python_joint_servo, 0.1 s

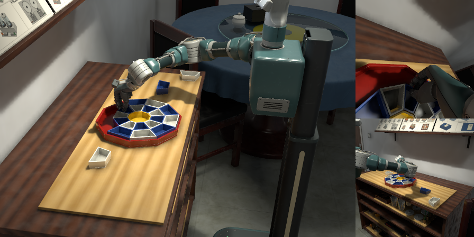R joints 71 30 -79 95 38 -101 98, 600 -105 53, -2 -1 -100, 76 -65 0, 0, tips 15 39 124, 25 52 125, 6 54 125, -10 43 56, -22 42 51. Torso joints 655. Base. Camera 168 1489 944, 11 -86 -49, -99 -15 3
arm.servo_j([1.241, 0.530, -1.378, 1.663, 0.655, -1.763, 1.717])
arm.gripper.move(0.000)
arm.move_thumb(0.015, 0.039, 0.124)
arm.move_index(0.025, 0.052, 0.125)
arm.move_middle(0.006, 0.054, 0.125)
arm.move_ring(-0.010, 0.043, 0.056)
arm.move_little(-0.022, 0.042, 0.051)
torso.move(0.655)
base.move(0.000, 0.000, 0.000)

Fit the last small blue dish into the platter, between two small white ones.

arm.servo_j([1.240, 0.531, -1.377, 1.666, 0.656, -1.764, 1.717])
arm.move_thumb(0.016, 0.045, 0.123)
arm.move_index(0.024, 0.049, 0.124)
arm.move_middle(0.006, 0.051, 0.124)
arm.move_ring(-0.011, 0.042, 0.056)
arm.move_little(-0.021, 0.042, 0.052)
